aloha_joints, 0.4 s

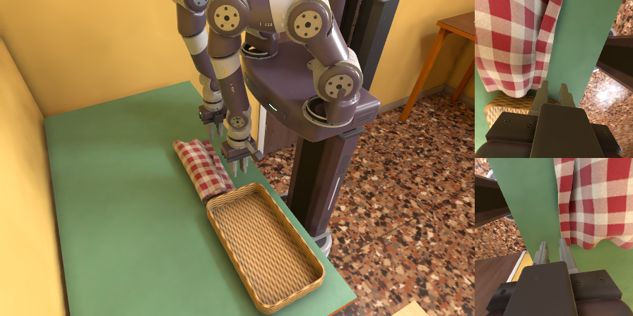R joints -14 30 51 116 1 -17 -77, 252 -141 50, 0 0 -100, 100 1 0, 24. L joints -32 34 42 115 0 -12 -57, 259 65 55, 1 0 -100, -100 -1 -1, 24. Torso joints 793. Base. Camera 563 692 799, -31 -64 -70, -90 43 0
[-0.564, 0.593, 0.738, 2.013, 0.003, -0.211, -0.998, 0.26, -0.247, 0.525, 0.894, 2.020, 0.012, -0.299, -1.342, 0.26, 0.793, 0.000, 0.000, 0.000]

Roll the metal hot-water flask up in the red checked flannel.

[-0.605, 0.545, 0.600, 1.967, 0.009, 0.027, -0.969, 0.68, -0.002, 0.319, 0.794, 2.195, 0.024, -0.167, -1.600, 0.26, 0.793, 0.000, 0.000, 0.000]
